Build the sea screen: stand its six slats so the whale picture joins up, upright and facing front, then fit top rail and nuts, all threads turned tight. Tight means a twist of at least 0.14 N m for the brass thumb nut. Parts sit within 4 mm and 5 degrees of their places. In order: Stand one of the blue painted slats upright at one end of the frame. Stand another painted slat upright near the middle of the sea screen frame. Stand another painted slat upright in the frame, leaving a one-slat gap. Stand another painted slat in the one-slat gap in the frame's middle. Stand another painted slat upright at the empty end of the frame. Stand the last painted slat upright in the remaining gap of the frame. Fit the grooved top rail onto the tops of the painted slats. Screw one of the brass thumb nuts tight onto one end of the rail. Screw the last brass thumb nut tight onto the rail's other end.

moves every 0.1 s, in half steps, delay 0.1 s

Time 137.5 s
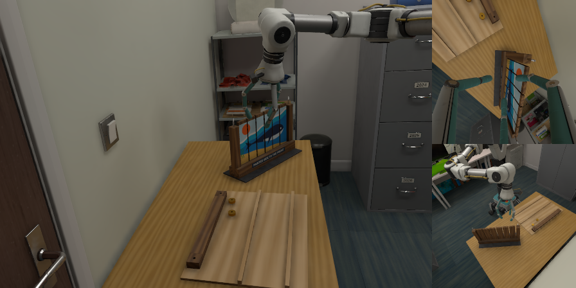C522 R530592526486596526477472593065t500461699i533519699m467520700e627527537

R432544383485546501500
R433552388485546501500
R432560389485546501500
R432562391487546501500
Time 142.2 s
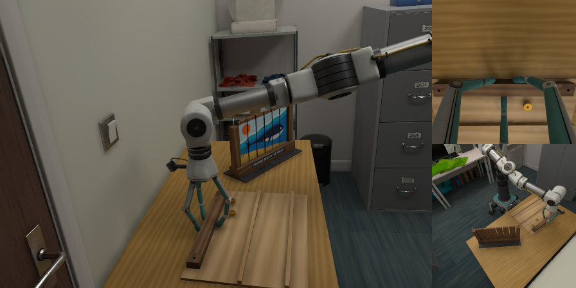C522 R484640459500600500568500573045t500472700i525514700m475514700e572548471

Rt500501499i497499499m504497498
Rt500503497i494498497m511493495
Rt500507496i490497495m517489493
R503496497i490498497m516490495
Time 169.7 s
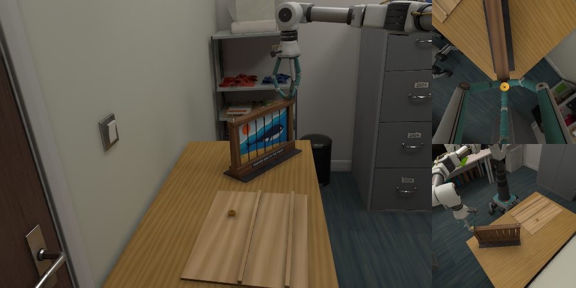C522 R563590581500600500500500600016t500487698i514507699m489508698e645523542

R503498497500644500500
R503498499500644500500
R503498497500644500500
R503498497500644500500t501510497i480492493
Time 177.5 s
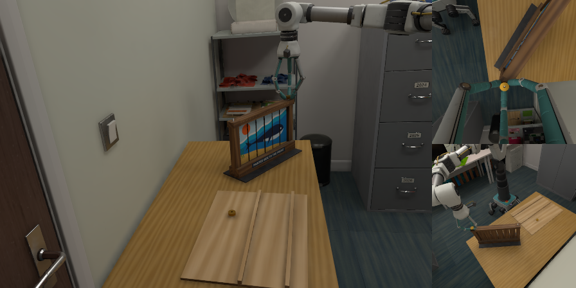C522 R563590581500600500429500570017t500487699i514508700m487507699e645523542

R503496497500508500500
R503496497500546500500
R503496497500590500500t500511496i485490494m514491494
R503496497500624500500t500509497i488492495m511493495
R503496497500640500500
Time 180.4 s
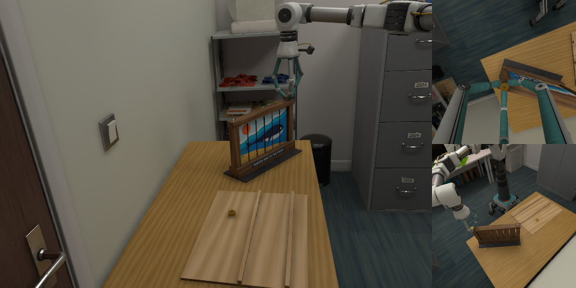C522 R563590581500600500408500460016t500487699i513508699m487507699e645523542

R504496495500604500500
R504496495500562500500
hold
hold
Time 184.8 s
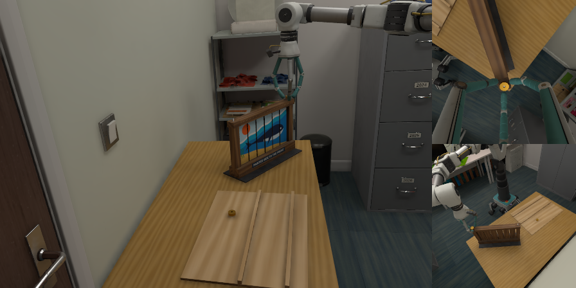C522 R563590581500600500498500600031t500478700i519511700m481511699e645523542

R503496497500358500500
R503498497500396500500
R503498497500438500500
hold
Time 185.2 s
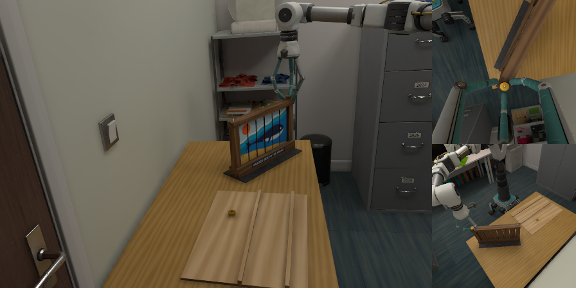C522 R563590581500600500434500575031t500478700i519511700m481511699e645523542

Rt500504500i497499500m502499500
Rt500510500i492496500m507496500
Rt500513500i489494500m510494501
Rt500506499i495497499m509495500
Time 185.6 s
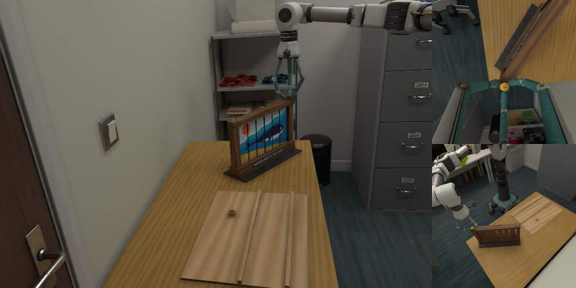C522 R563590581500600500429500570020t500485700i515509700m485508699e645523542

R503496499m502499499
Rt500508497i490494496m508495496
Rt500513495i483490493m514492493
Rt500516494i480489492m517490492
R503496497500508500500
R503496499500546500500m517490493
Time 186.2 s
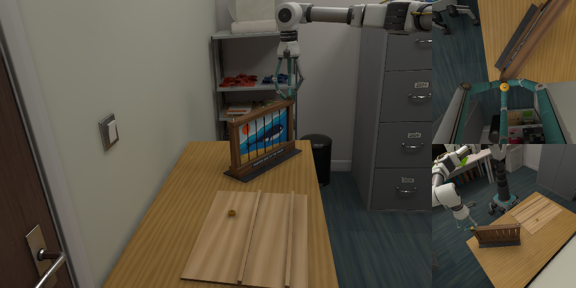C522 R563590581500600500429501570016t500487699i514507700m487507699e645523542

R503496499502590501500
R503496499502624501500
R503496499502642501500
R503496499500648500500i480492492m516489493
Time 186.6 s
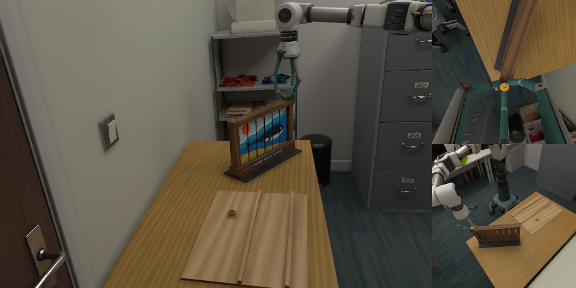C522 R563590581500600500459500591016t500487699i514506700m488508699e645523542

R503496499500650500500
R504496500500652500500
R504494500500652500500
R504494500500652500500
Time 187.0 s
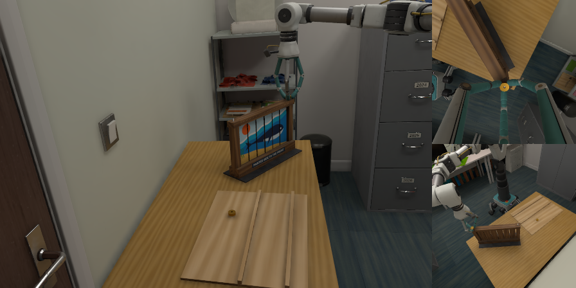C522 R563590581500600500538500593016t500487699i513507699m487507699e644523542

R505496498500652500500
R505496498500652500500
R507494498500652500500
R507494498500652500500
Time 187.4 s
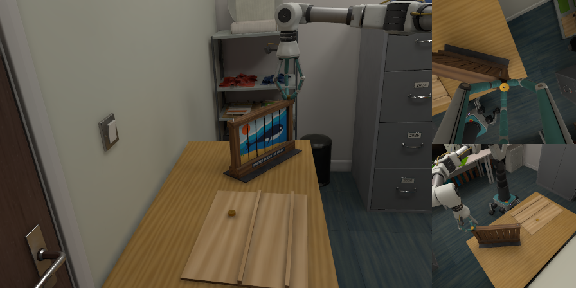C522 R563590581500600500594500535016t500487699i513507699m487507699e645523542

R505494498500652500500
R506496496501652498500
R506496496501652498500
R506496496500652500500
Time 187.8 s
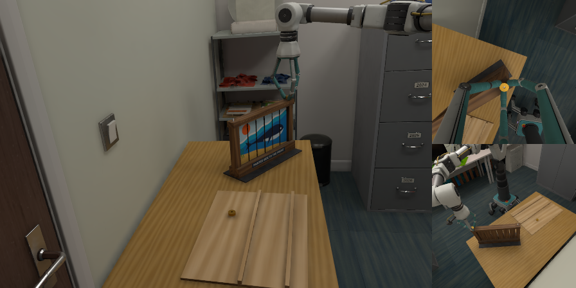C522 R563590581500600500589500455016t500487699i512507699m487506699e645523542

R506494496500652500500
R504494495500652500500
R504494495500650500500i483492494m519491493
R504496495500650500500
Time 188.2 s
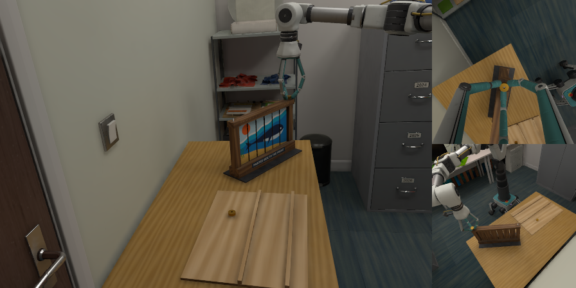C522 R563590582500600500528500404016t500487699i512508699m486506699e645524542

R504496495500650500500
R502494494500650500500
R502494494500650500500
R502496494500650500500e487498500
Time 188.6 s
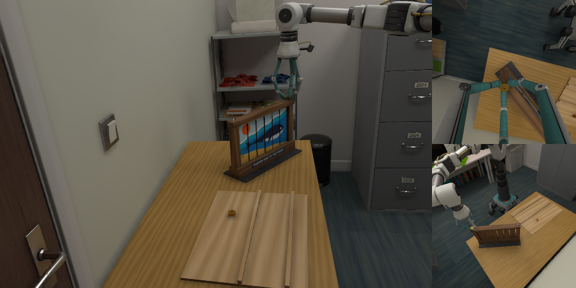C522 R563590582500600500448500414016t500487699i512508699m486507699e645524542

R501496496499652502500i482490493m519490492
R501496496499652502500t500512496i485492494m516491493
R501496496499644502500t500513496i483491494m519490492
R501496496500604500500t500514495i482491493m519489492
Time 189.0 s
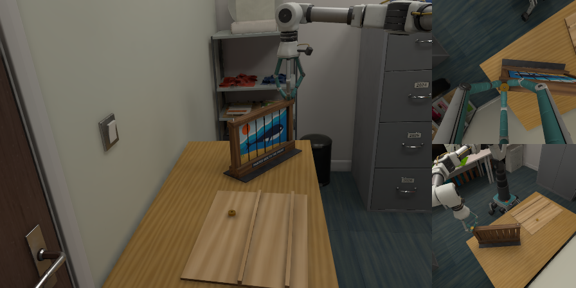C522 R563590581500600500402500480016t500487699i513507699m487507699e645523542

R501496498500560500500
R501496498500526500500
hold
hold
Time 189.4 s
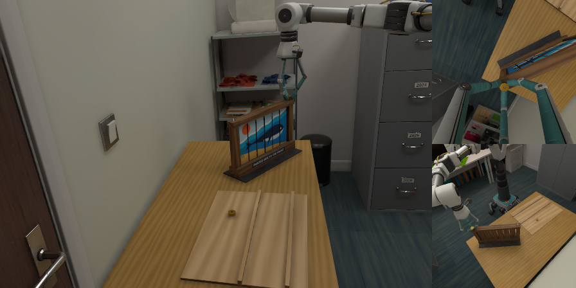C522 R563590581500600500403500524016t500487699i513507699m487507699e645523542

hold
Rt500511496i486494495m514492494
Rt500504499i495498499m505497499
Rt500499500i501500500m499500500
R503496497t500499500i501501500m499501500
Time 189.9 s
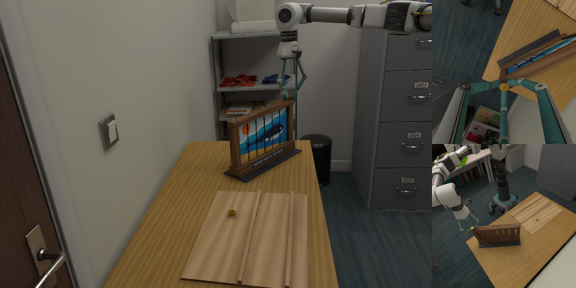C522 R563590581500600500403500526017t500486700i514507700m486507700e645523542

R503496497t500499500i501501500m499501500
Rt500499500i502501500m498502500
Rt500494500i505503500m496503500
Rm496503500
Ri502502500
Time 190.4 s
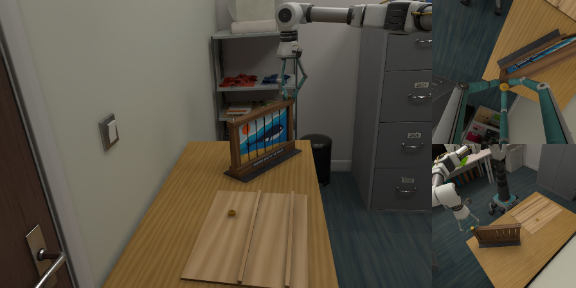C522 R563590581500600500403500525028t500481700i518510700m483510700e645523542

hold
R503496497500494500500t500499500
R503496497500456500500
R503496497500410500500
R503496497500376500500
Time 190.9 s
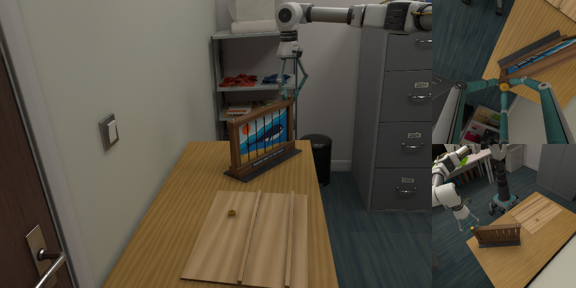C522 R563590581500600500402500520032t500478700i519511700m481511700e645523542

R501498496500358500500
R501498496500352500500
R501498498500350500500
R503496499502350501500
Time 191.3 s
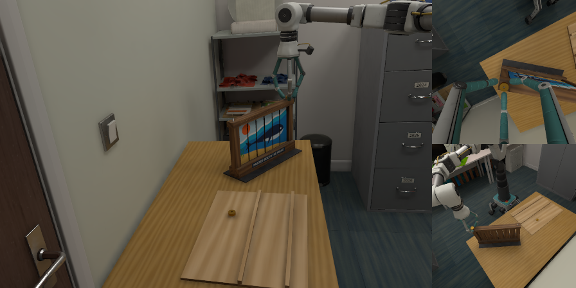C522 R563590581500600500413500451032t500478700i519511700m481511700e645523542

R503496499502350501500
R503496497502350501500
R503496497500350500500
R501496496500350500500
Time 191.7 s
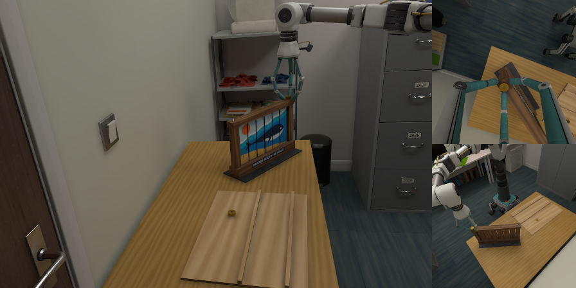C522 R563590581500600500477500403032t500478700i519511700m481511700e645523542

R501496496500350500500
R501496496500350500500
R503496497500350500500
R503496497500350500500
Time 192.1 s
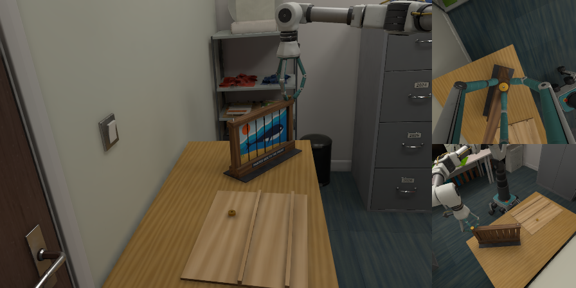C522 R563590581500600500555500417032t500478700i519511700m481511700e645523542

R503498499500348500500
R503498499500348500500
R503498497500350500500
R503496497499350502500
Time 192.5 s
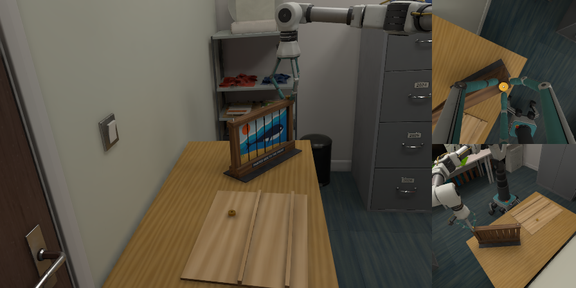C522 R563590581500600500599500484032t500478700i519511700m481511700e644523542

R503496497499350502500
R503496497499350502500
R501496496502350501500
R501496496502350501500
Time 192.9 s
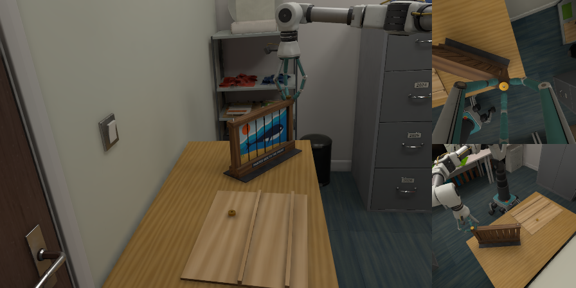C522 R563590581500600500579500561032t500478700i519511700m481511700e645523542

R503496499500348500500
R503496499500348500500
R501496496500348500500
R501496496500350500500
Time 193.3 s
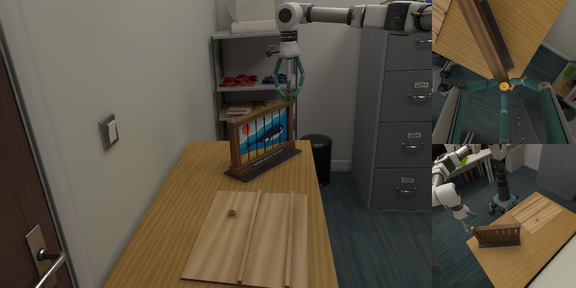C522 R563590581500600500509500600032t500478700i519511700m481511700e645524542

R503496497500358500500
R503496497500396500500
R503498499500440500500
hold
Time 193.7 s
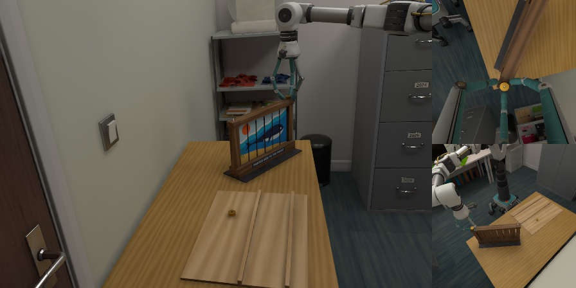C522 R563590581500600500438500578032t500478700i519511700m481511700e645524542

Rt500503500i497498500m503498500
Rt500509500i492495500m507495500
Rt500513500i489494500m511494500
R503496497t500504499i495497499m504498499
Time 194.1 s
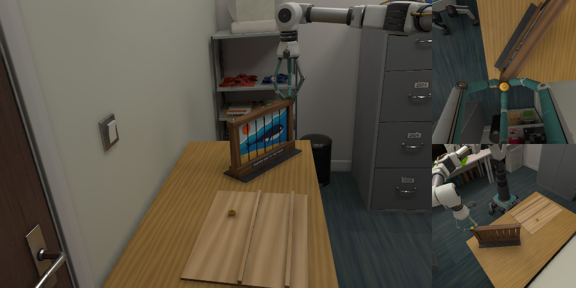C522 R563590581500600500429500571024t500482700i516509700m484509700e644524542

Rt500506497i490494495m508495496
Rt500511495i483490492m515491493
R503496497500506500500t500513495i482490492m516491493
R503496497500542500500
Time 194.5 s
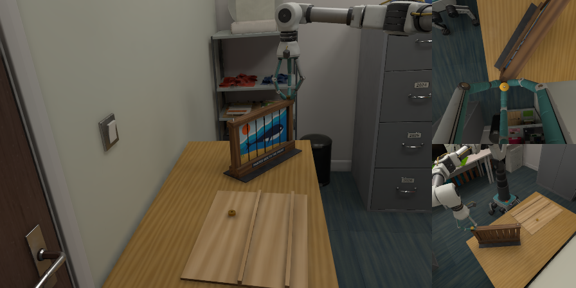C522 R563590581500600500429501571016t500486699i513507699m487506699e644524542

R503496497500582500500t500511496
R503496497500614500500i483490493
R503496497500630500500m515493494
R503496497502636501500
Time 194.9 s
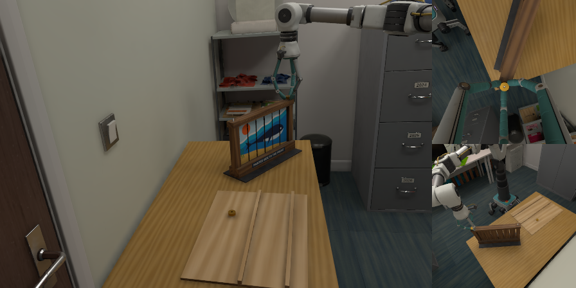C522 R563590581500600499457501590016t500486699i513507699m488506699e644524542

R503496497502638501500e496498500
R503496499500640500500
R503496499500640500500
R503496499500640500500
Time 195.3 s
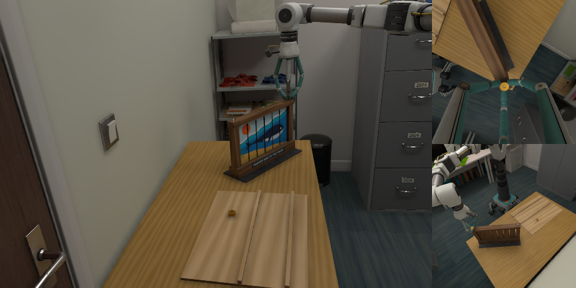C522 R563590581500600500530500595016t500486699i514506699m488506699e645523542

R503496497500640500500
R503496497500640500500
R503496497500638500500
R503496497500638500500
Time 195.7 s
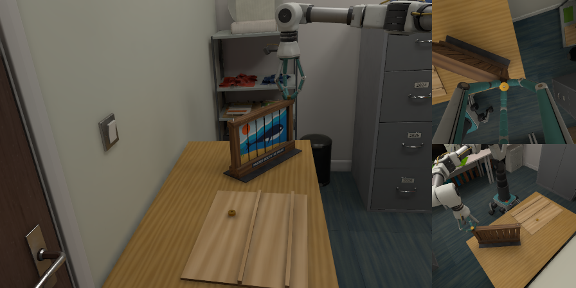C522 R563590581500600500588500548016t500485699i513506699m488506699e645523542

R503496497500640500500
R505496498500640500500
R505496498500640500500
R505496498500640500500
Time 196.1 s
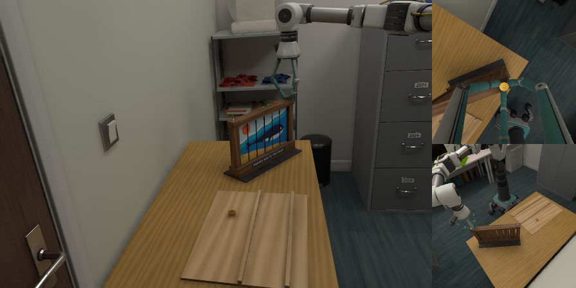C522 R563590581500600500597500475016t500485699i513506699m488506699e645523542

R505496498500640500500
R505496498500638500500
R505496498500638500500
R505496498500638500500
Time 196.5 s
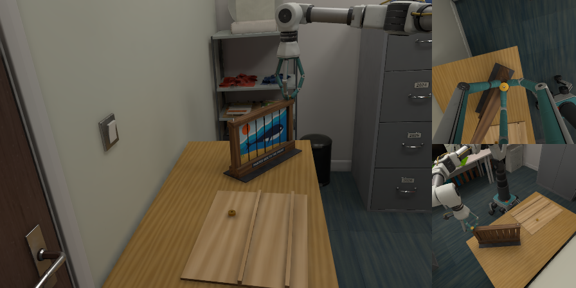C522 R563590581500600500552500415016t500485699i513506699m487506699e645524542

R503496497500640500500
R503496497500640500500
R504496495500640500500m517494494
R504496495500640500500
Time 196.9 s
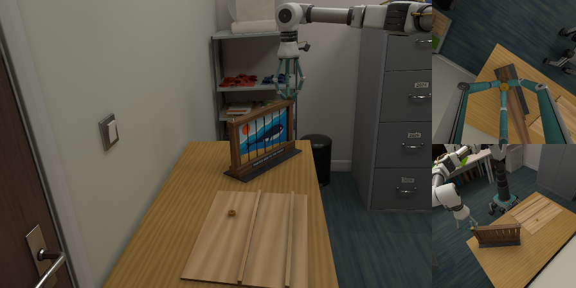C522 R563590581500600500479500402016t500486699i513507699m487506699e645524542

R504496495500632500500
R503496497500596500500
R503496497500556500500i482494493m515488493
Ri481496493m514487493
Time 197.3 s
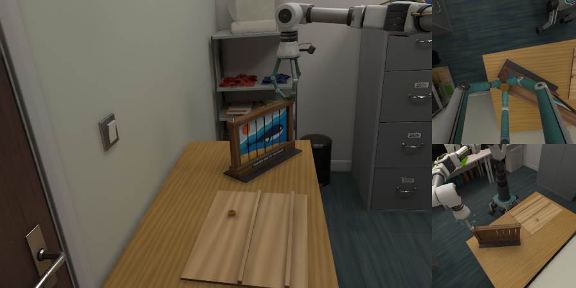C522 R563590581500600500421500439016t500487698i514504699m489510699e645524542

hold
Rm514487494
hold
R503496497500508500500
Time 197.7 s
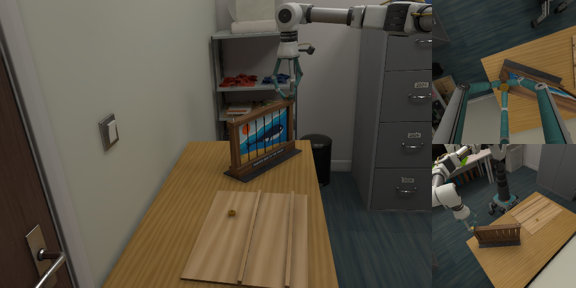C522 R563590581500600500415500447016t500487698i513505699m488509699e645524542

R503496497500546500500
R503496497500588500500i481496493m514487493e492498499
R503496497500622500500
R503496499500632500500
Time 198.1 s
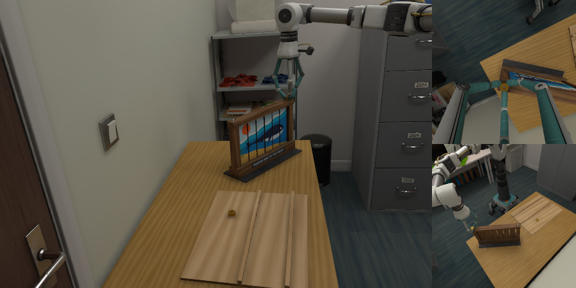C522 R563590581500600500406500465016t500487698i512506699m488509699e645524542

R503496499500602500500
Ri480497493m514485493
hold
hold
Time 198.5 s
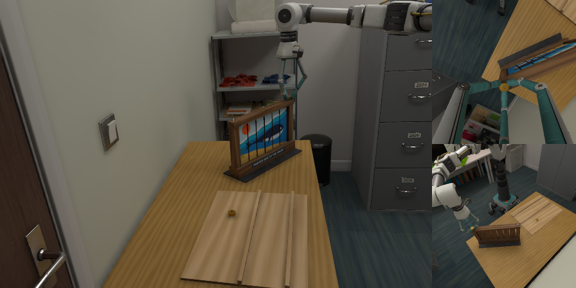C522 R563590581501600500402501522016t500487698i512506699m487508699e644523542

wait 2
Rt500508497i486497495m511490495
Rt500503500i495499499m504497499
Rt500499500i501500500m499500500
Rt500499500i501501500m499500500
Rt500498500i501501500m498500500
